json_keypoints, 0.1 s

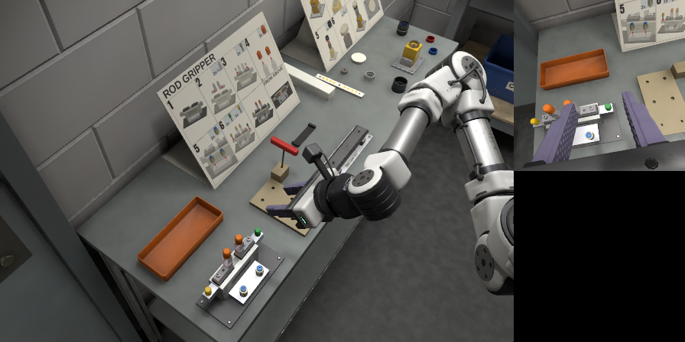R 580 236 1136, 68 25 -69, 34 -94 0, 50. Base. Camera 199 556 1854, 51 -35 -78, -56 -83 0
{"arm": {"points": [497.9, 206.0, 1218.0, 568.1, 268.5, 1135.8, 591.6, 203.0, 1135.5]}, "base": [0.0, 0.0, 0.000]}

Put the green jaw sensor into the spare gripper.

{"done": true}
